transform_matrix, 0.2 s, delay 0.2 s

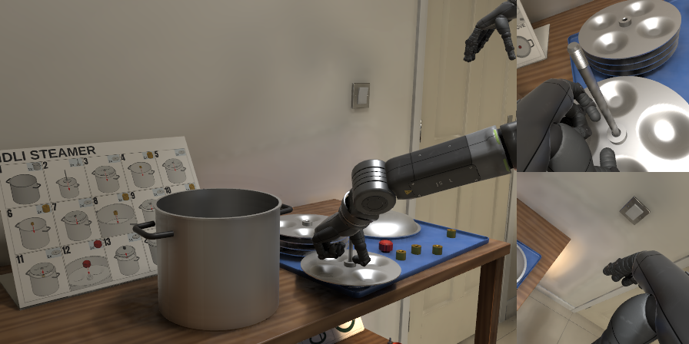R 435 41 459, 0 0 -100, 100 0 0, 96, tips 15 -12 123, 21 106 124, 4 106 125, -13 107 122, -28 104 102. L 392 629 48, 3 -34 -94, -100 -9 0, 21, tips 16 -22 107, 17 -72 108, 7 -44 74, -10 -41 65, -22 -40 58. Base. Camera -234 1372 403, 76 -63 -18, -64 -77 0
right matrix: 0.001 1.000 -0.002 0.435 1.000 -0.001 -0.003 0.041 -0.003 -0.002 -1.000 0.459; gripper: 0.096; thumb: 0.015 -0.012 0.123; index: 0.021 0.106 0.124; middle: 0.004 0.106 0.125; ring: -0.013 0.107 0.122; little: -0.028 0.104 0.102
left matrix: 0.087 -0.996 0.031 0.392 -0.935 -0.092 -0.343 0.629 0.345 0.001 -0.939 0.048; gripper: 0.021; thumb: 0.016 -0.022 0.107; index: 0.017 -0.072 0.108; middle: 0.007 -0.044 0.074; ring: -0.010 -0.041 0.065; little: -0.022 -0.040 0.058
base: 0.000 0.000 0.000

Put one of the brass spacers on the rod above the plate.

right matrix: 0.001 1.000 -0.002 0.435 1.000 -0.001 -0.003 0.041 -0.003 -0.002 -1.000 0.460
left matrix: -0.026 -1.000 -0.010 0.391 -0.938 0.027 -0.346 0.644 0.346 0.000 -0.938 0.138; gripper: 0.020; index: 0.016 -0.071 0.107; ring: -0.010 -0.041 0.066; little: -0.021 -0.039 0.060
